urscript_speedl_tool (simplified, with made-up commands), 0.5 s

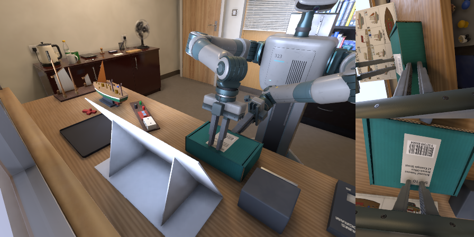R 126 406 491, -12 98 -13, 74 0 -67, 22. L 230 443 603, -73 41 -54, 28 91 31, 14. Base. Camera 492, -1 52 85, 100 1 0

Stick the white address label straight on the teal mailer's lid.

right: speedl(in_tool([0.063, 0.001, -0.008, 0.00, 0.00, 0.00]), a=5)
right: rq_move(212)
left: speedl(in_tool([0.000, 0.000, 0.000, 0.00, 0.00, 0.00]), a=5)
left: rq_move(227)
set_base([0.000, 0.000, 0.000])
